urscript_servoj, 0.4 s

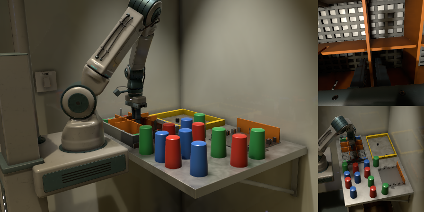R joints -155 -36 -116 133 -52 42 77, 372 172 53, 0 0 -100, -1 100 0, 15. Torso joints 571. Base. Camera -288 -1002 413, 54 81 -21, 83 -56 -3
servoj([-2.7064, -0.6280, -2.0181, 2.3231, -0.9020, 0.7400, 1.3468])
rq_move(221)
set_torso([0.571])
set_base([0.000, 0.000, 0.0000])

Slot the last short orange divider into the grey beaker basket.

servoj([-2.5365, -0.5793, -1.8243, 2.2766, -0.7668, 0.8668, 1.1396])
set_base([0.000, 0.000, -0.0005])
